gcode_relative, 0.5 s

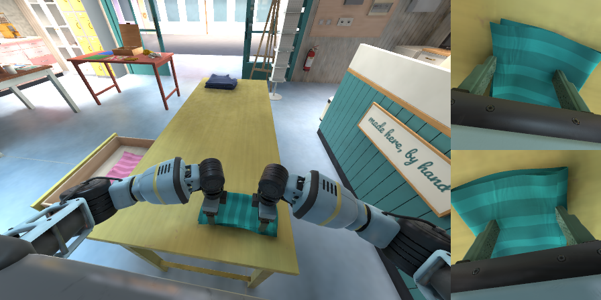R 428 -82 817, -4 1 -100, -100 0 4, 83. L 423 91 817, -4 0 -100, 100 0 -4, 83. Base. Head 9 43. Camera 170 12 1369, 72 11 -68, 15 -99 0

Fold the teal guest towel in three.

T1 G91 G1 X-31.2 Y19.2 Z0.6 A0.0 B0.0 C0.0 S83.1
T2 G91 G1 X-32.1 Y19.9 Z0.1 A0.0 B0.0 C0.0 S83.1
